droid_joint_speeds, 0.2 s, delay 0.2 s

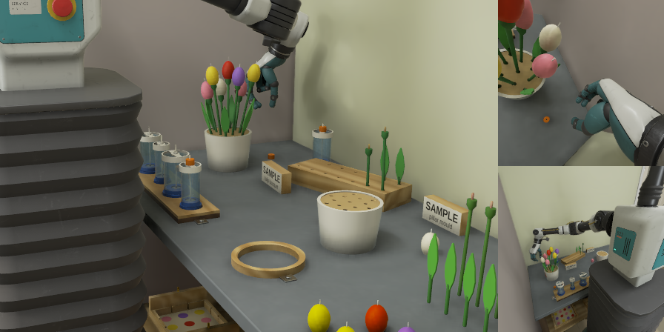R joints 4 70 71 92 -70 -59, 360 -621 140, -12 -11 -99, 80 57 -16, 30, tips 15 24 124, 23 69 125, 6 69 125, -10 40 66, -21 39 59. Torso joints 443. Base. Camera -1345 151 523, 88 -38 -29, -39 -92 1

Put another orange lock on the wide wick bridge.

[-0.45, 0.13, -0.12, 0.49, 0.22, -0.71, 0.68, 0.000, 0.000, 0.000, 0.000, 0.000, 0.000, 0.000, 0.000, 0.000, 0.000, 0.000, 0.000, 0.000, 0.000, 0.000, 0.000, 0.000, 0.000, 0.00]
